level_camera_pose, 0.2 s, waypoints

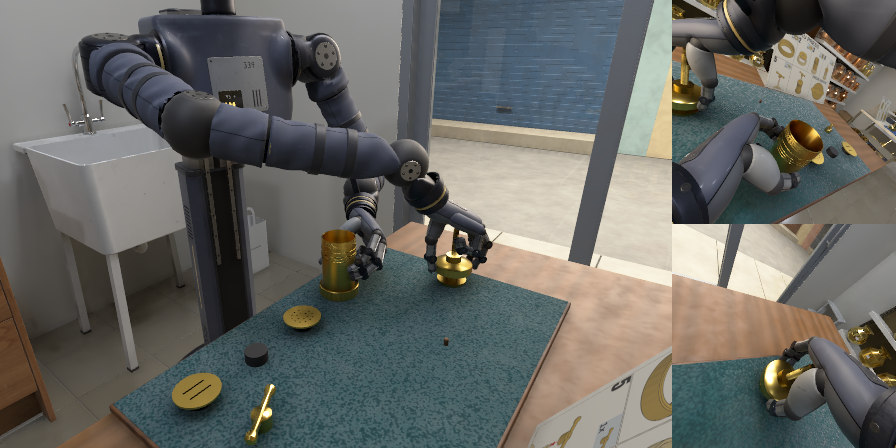R 205 364 688, 2 100 1, 97 -2 22, 60, tips 15 9 124, 24 84 126, 6 85 125, -10 40 64, -22 39 58. L 3 349 658, -61 41 -68, -74 0 67, 51, tips 15 -14 124, 23 -80 125, 7 -80 125, -11 -43 56, -22 -42 51. Camera 1214, 0 39 92, 100 1 0
R551591422502600501597498522060t500500500i500500500m500500500r500500500l500500500 L501587415439541432426500567051t500500500i500500500m500500500r500500500l500500500

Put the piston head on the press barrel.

R551591422502600501597498522045t501524497i499487499m500487498r500500497l501500497 L501587415439541432426500567036t502471494i499516498m499514497
